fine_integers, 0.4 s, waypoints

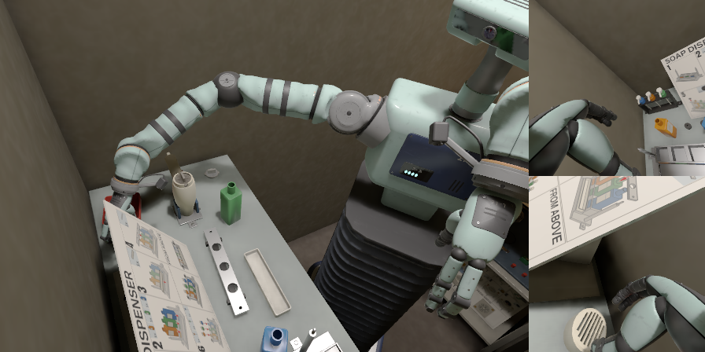R 448 -648 79, 0 -1 -100, 100 3 0, 51, tips 13 7 104, 18 71 105, 3 71 105. L 466 -36 439, 0 0 -100, -100 0 0, 81, tips 13 10 103, 18 -89 104, 3 -89 105. Base. Camera 749 -174 767, -68 -25 -69, -43 90 9
44767,-64789,7933,21781,22504,-77,5096,1267,744,10441,1769,7118,10542,320,7083,10520,46645,-3627,43864,-22207,22220,20,8060,1271,1030,10332,1783,-8901,10427,340,-8949,10526,0,0,0

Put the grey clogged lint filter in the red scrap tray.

43433,-64321,16933,23345,20912,-69,2033,1279,2322,10444,1769,5622,10543,321,5600,10522,46593,-3604,43884,-22211,22221,48,8060,1271,1030,10332,1783,-8901,10427,340,-8949,10526,12,-5,13
